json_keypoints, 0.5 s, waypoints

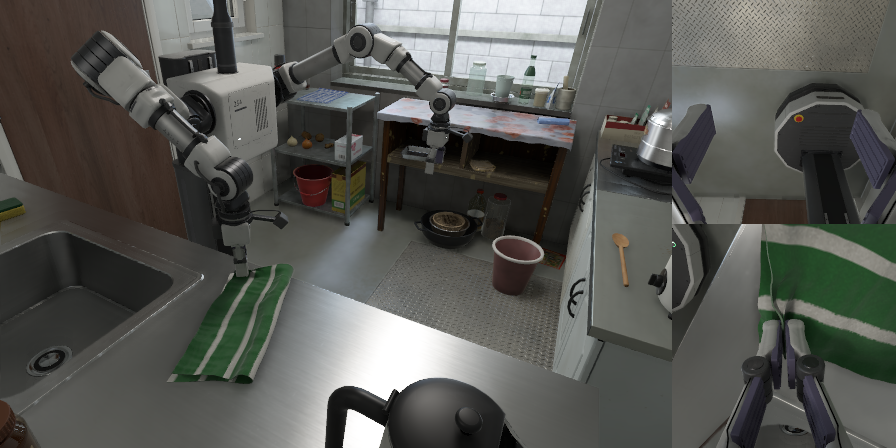R 482 -493 35, -3 3 -100, 61 -79 -4, 2. L 680 247 46, 0 0 -100, 0 -100 0, 96. Camera 1020 -1051 582, -41 76 -50, 88 48 1
{"right": {"points": [485.5, -496.7, 155.1, 475.0, -483.9, 35.8, 488.7, -501.6, 34.8]}, "left": {"points": [680.0, 247.2, 166.1, 679.9, 189.4, 46.0, 679.9, 305.4, 46.2]}}

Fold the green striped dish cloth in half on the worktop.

{"right": {"points": [504.0, -518.8, 214.9, 494.9, -506.9, 95.4, 507.2, -522.6, 94.6]}, "left": {"points": [680.3, 247.5, 165.7, 680.3, 189.6, 45.6, 680.3, 305.6, 45.7]}}
